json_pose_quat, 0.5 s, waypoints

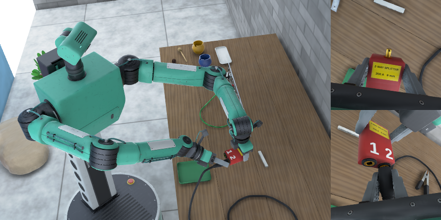R 636 292 153, 59 59 -55, 78 -24 58, 23. L 651 387 160, -12 17 -98, 93 -32 -17, 60. Camera 1469 -599 1562, -60 45 -66, 66 75 -10
{"right": {"position": [0.636, 0.292, 0.153], "rotation": [0.004, -0.629, -0.617, -0.474], "gripper": 0.023}, "left": {"position": [0.651, 0.387, 0.160], "rotation": [0.105, -0.813, -0.573, 0.001], "gripper": 0.060}}

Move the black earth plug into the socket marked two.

{"right": {"position": [0.636, 0.293, 0.153], "rotation": [0.146, -0.707, -0.572, -0.389], "gripper": 0.000}, "left": {"position": [0.649, 0.387, 0.159], "rotation": [0.045, -0.812, -0.580, -0.042], "gripper": 0.050}}
